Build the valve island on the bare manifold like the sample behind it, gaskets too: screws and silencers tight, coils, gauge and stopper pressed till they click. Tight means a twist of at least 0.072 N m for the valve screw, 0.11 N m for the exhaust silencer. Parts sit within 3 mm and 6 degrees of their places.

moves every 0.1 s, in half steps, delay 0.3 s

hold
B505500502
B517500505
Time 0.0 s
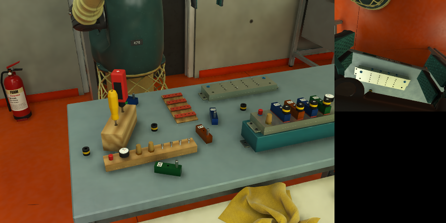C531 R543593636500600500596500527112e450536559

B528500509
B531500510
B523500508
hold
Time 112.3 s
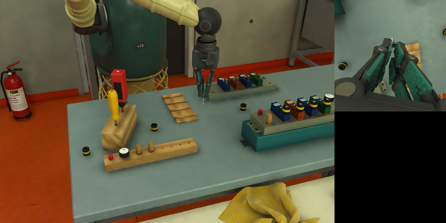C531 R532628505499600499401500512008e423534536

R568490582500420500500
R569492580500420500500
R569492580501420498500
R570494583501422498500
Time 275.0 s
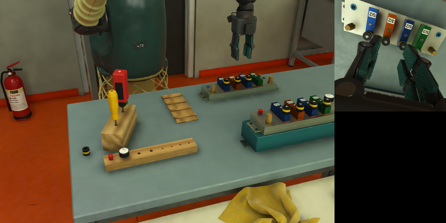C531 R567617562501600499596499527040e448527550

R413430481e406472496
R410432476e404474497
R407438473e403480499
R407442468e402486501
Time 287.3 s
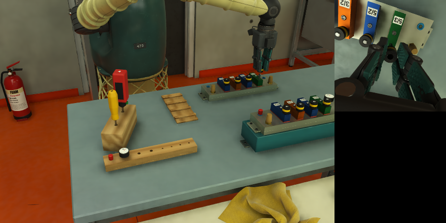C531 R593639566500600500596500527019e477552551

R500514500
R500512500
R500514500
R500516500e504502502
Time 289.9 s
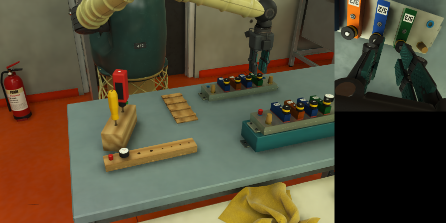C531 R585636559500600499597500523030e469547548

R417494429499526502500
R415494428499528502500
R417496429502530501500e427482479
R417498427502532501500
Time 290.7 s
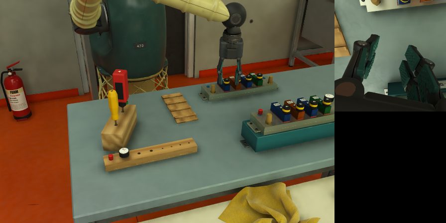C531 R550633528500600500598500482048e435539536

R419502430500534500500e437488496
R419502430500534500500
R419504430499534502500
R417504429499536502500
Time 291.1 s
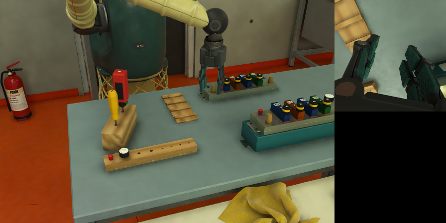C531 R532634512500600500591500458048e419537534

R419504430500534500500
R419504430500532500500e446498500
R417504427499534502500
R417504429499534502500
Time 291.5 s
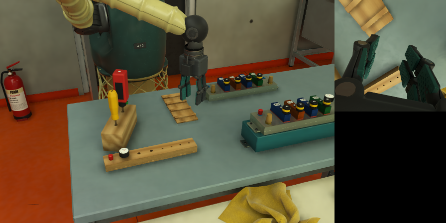C531 R514635497500600500577500436048e405538532

R419508430500532500500
R417510429500530500500
R419510430499528502500e460510499
R419512430499526502500e464510498
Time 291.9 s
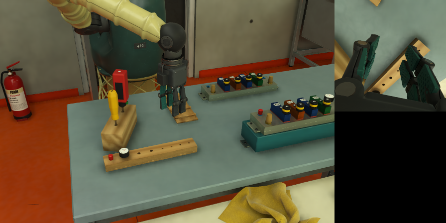C531 R496636481500600500559500419048e394538532

R422512431499524502500e465514496
R420516432499524502500e466518494
R426518437500520500500e470518494
R438518446500516500500e474520494
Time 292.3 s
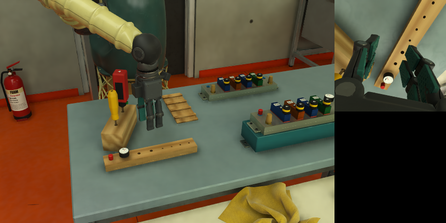C531 R479638466500600500541500409048e385542531

R454514459497510501500
R468512472
R483508484
R493502495500500500500
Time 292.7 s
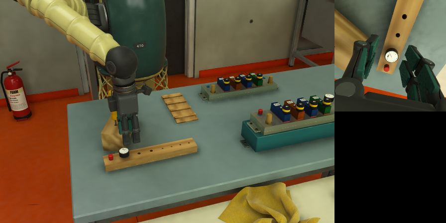C531 R465642454500600500530500405048e379546530

hold
hold
hold
hold
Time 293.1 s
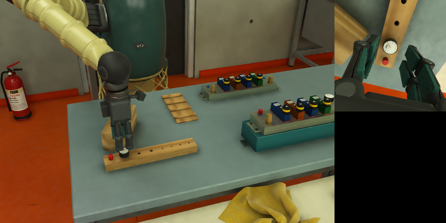C531 R462643452500600500530500404048e378547529

hold
R502500501
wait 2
R502498501
hold
R500500500
R500514500
R498526499
R499536502
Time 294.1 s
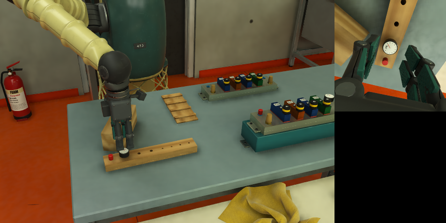C531 R463643452500600500530500404048e379547529

R499536502
R500528500
R500518500
R502510501
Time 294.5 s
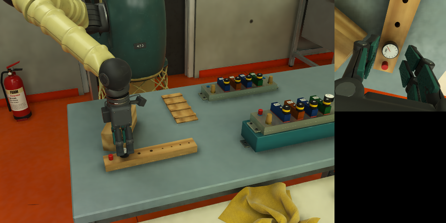C531 R463650452500600500530500404048e379550528

R502506501
hold
hold
R499500502500500500460
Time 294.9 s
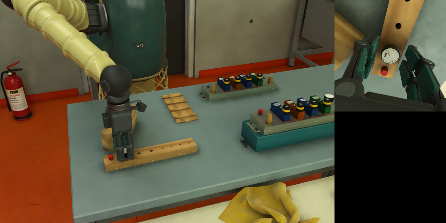C531 R463653452500600500530500404048e379551527

R499500502500500500460
R500500500500500500460
R502500501500500500471
hold
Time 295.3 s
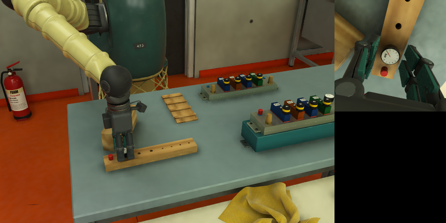C531 R463653452500600500530500404029e379551527

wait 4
Re481524492
Re469544487
Re467550486
Re469550487
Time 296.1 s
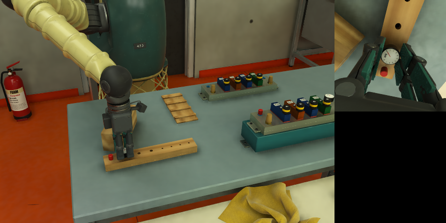C531 R463653452500600500530500405029e378553526

Re470550488
Re475552488
R500500500e476550490
R500484500e484528496
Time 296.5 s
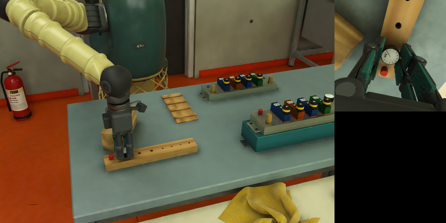C531 R463653452500600500530500404029e371564524

R501464503e496500500
R524452516
R551452534
R575464550
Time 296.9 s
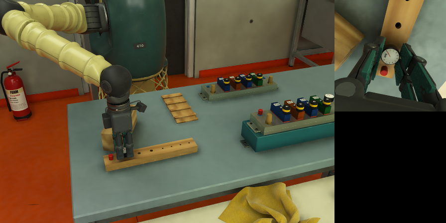C531 R463651452500600500530500405029e367570523

R587476562
R591486568
R592488570
R590486570
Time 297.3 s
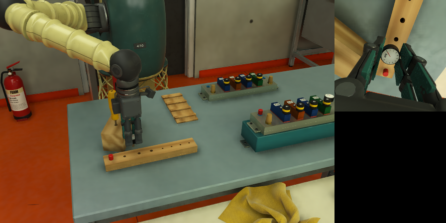C531 R474642460500600500530500404029e374564523

R589484569
R590484570
R590486571
R587486572500502500500
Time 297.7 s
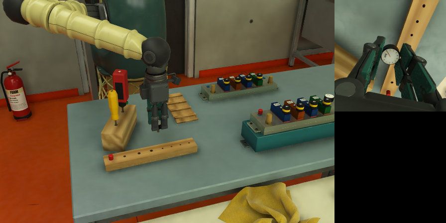C531 R494640475499600500530500404029e386559522

R586484574
R586484574
R586484574
R586484574
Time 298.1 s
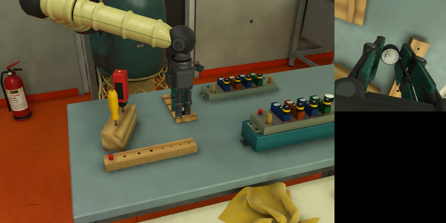C531 R512637490499600499529500404029e401555523

R584484575
R584484575
R583484577
R583484577
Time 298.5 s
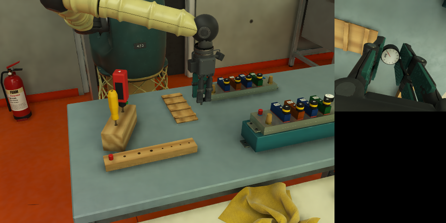C531 R531634506499600499529500404029e416551525

R582484579
R580484578500502500500
R580484578
R580486580
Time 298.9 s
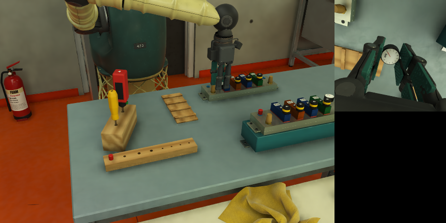C531 R549630523499600499529500404029e433549530

R579488582501500498500
R579488582
R577490581
R579494582
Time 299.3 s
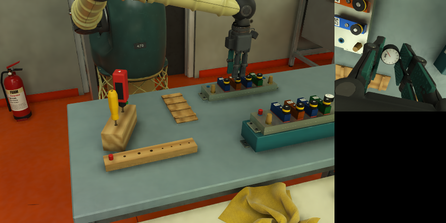C531 R566627540499600500528500404029e450547537

R578498584
R575506585
R572514583e576506553
R568530582e575516550
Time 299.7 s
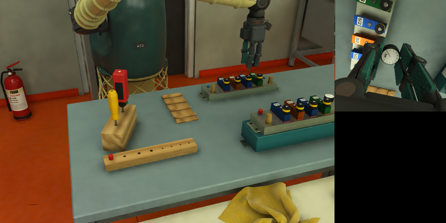C531 R583626558499600500528500404029e467547546

R562546575e568538534
R546560556e552568506
R528566533e533584483
R512558513501502498500e517572479
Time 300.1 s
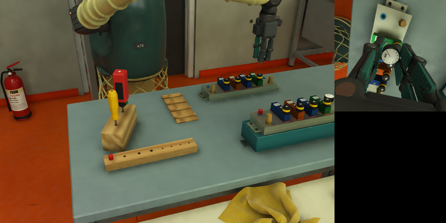C531 R598630576499600500528500404029e483552556

R504540506e509550484
R500522504e505532489
hold
hold
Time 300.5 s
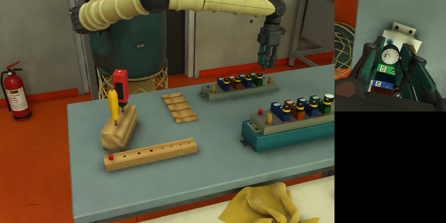C531 R604643582499600500527500404029e488567553

hold
hold
hold
hold
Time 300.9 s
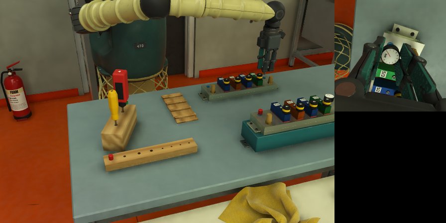C531 R604645583500600500527500404029e488568553

hold
R498500499
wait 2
R499498502
R499504502
R499516502
R500526500
